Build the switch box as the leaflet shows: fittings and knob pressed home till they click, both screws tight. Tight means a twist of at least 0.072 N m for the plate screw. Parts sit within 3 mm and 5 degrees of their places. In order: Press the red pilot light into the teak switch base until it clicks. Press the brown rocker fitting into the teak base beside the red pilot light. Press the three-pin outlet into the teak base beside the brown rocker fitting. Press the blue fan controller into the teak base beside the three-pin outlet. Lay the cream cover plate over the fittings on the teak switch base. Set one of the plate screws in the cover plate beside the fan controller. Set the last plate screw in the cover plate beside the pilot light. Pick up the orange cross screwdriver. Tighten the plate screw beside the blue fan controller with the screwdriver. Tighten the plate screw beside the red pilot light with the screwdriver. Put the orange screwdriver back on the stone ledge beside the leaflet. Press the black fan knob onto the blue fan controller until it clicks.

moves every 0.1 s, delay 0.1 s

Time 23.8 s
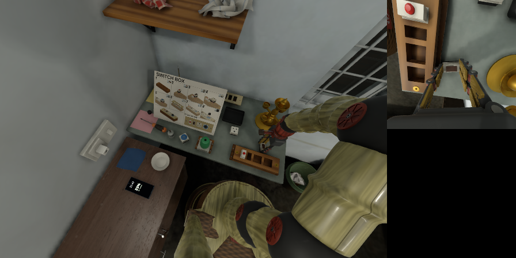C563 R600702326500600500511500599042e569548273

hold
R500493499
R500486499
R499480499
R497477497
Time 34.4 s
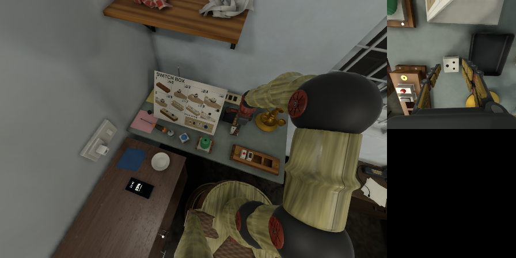C563 R561699353500600500526500596061e553550285

R501505499
hold
hold
R500498499500500501460
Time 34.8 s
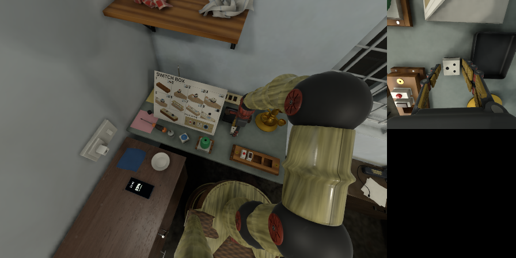C563 R561702353500600500526500596061e553551287

R500498499500500501460
R501498499501500500460
hold
R500499499500500500500
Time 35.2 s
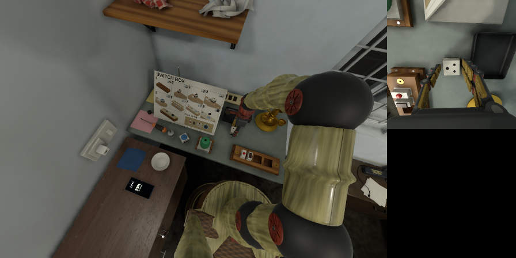C563 R561702353500600500526500596061e553551287

R500499499500500500460
R501498499500500500460
R501498499500500500460
R501498499500500500490
